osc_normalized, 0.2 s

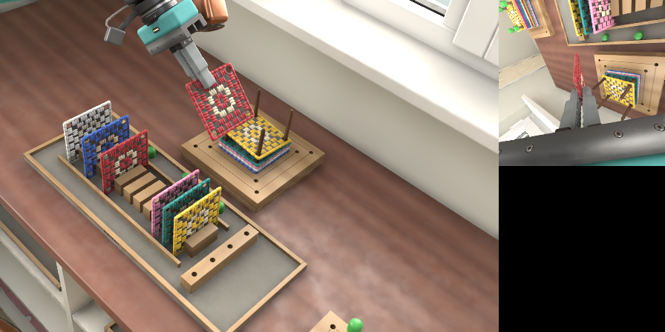R 594 -237 1031, 4 -70 -71, 12 71 -69, 5. Camera -34 -667 1593, 64 33 -70, 55 -83 11

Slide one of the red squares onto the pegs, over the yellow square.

[0.170, -0.013, -0.035, -0.209, 0.042, -0.003, 1.00]
